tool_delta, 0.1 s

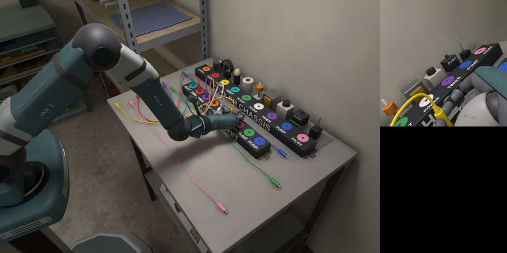R 107 629 725, 39 32 86, 91 3 -42, 1, tips 19 35 106, 19 56 107, 7 46 62. Base. Camera 1537, -5 69 72, 100 8 0

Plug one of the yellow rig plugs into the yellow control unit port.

R497497498500500500499t500515492i503486490m500500500 B500500500
